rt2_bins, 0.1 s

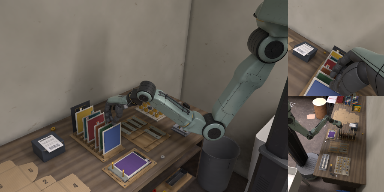R 485 450 206, 16 17 -97, 96 20 19, 7, tips 20 43 149, 31 69 150, 8 70 150, -13 48 80. Base. Camera -426 928 899, 71 -51 -48, -57 -82 3

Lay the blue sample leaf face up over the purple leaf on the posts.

0 128 128 127 128 128 128 239 128 128 128 128 128 128 128 128 128 128 128 128 128 128 128
